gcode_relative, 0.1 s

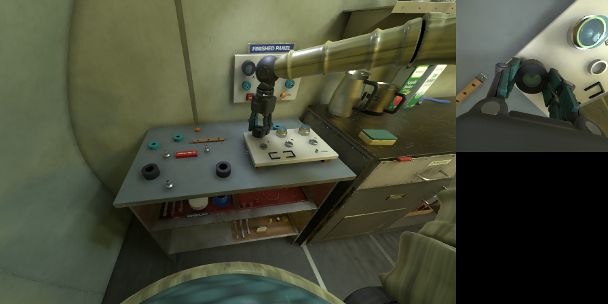R 682 -226 86, 0 0 -100, -83 -56 0, 54. Base. Head -8 40. Camera 134 -13 437, 76 -11 -64, -14 -99 0

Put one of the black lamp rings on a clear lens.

G91 G1 X0.0 Y0.0 Z0.0 A0.1 B0.0 C-10.7 S50.1
